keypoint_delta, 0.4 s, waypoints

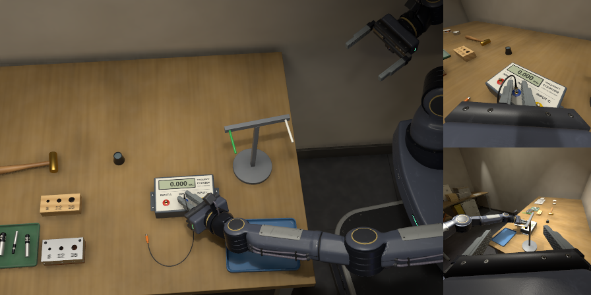R 368 1231 929, -79 22 -57, -59 -1 81, 110. L -89 1555 696, -63 42 65, 75 13 65, 17. Camera 2423, 1 88 48, 100 -1 0

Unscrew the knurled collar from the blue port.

R500500500501500501501500501 L500500500487498490512502512
